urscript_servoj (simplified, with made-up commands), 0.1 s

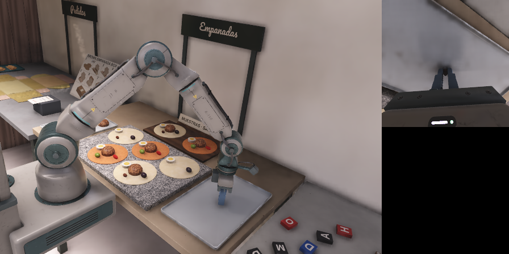R joints 31 41 -14 101 14 41 1, 448 -350 837, -1 0 -100, -82 -58 0, 11. Torso joints 491. Base. Camera -276 -778 1489, 70 58 -42, 67 -74 9
servoj([0.5497, 0.7126, -0.2489, 1.7581, 0.2486, 0.7091, 0.0244])
rq_move(229)
set_torso([0.491])
set_base([0.000, 0.000, 0.0000])

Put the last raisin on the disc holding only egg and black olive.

servoj([0.5445, 0.6897, -0.2560, 1.7552, 0.2414, 0.7344, 0.0300])
rq_move(232)
set_base([0.000, 0.000, -0.0002])
